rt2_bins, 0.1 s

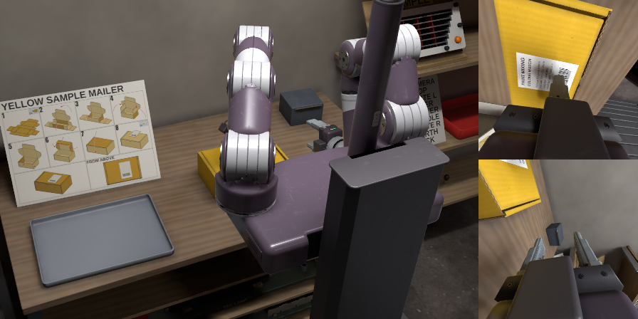R 421 -201 1020, 97 1 -25, 25 -1 97, 60. L 467 -17 956, 0 0 -100, -100 -1 0, 0. Base. Camera -860 650 2050, 72 -35 -60, -41 -91 3

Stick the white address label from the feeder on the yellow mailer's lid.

0 128 128 128 128 128 128 92 127 128 125 128 128 128 254 128 128 128
